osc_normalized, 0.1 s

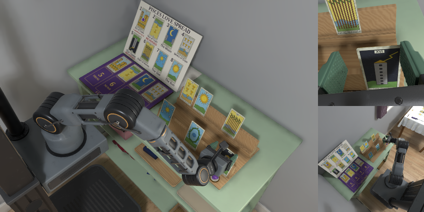R 459 -464 126, 94 4 -34, 6 -100 5, 77. Base. Camera -141 -736 1121, 45 47 -76, 72 -69 0

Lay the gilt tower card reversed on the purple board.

[0.003, -0.012, -0.009, 0.015, 0.009, -0.025, -0.64, 0.000, 0.000, 0.000]
